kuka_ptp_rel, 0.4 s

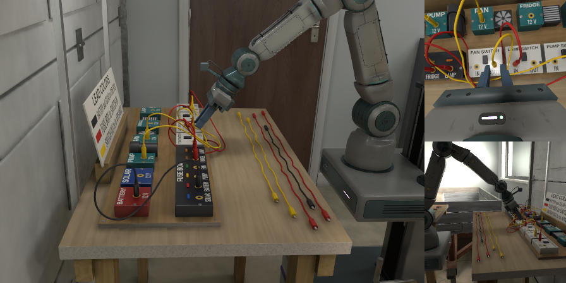R joints -5 14 -2 116 -4 16 6, 609 24 859, 57 0 -82, 1 -100 0, 22. Torso joints 329. Base. Camera 672 1223 1266, -8 -93 -36, -100 7 3

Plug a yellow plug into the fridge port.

PTP_REL {A1 2.07, A2 -3.85, A3 1.42, A4 -4.68, A5 -2.67, A6 16.60, A7 -9.67}
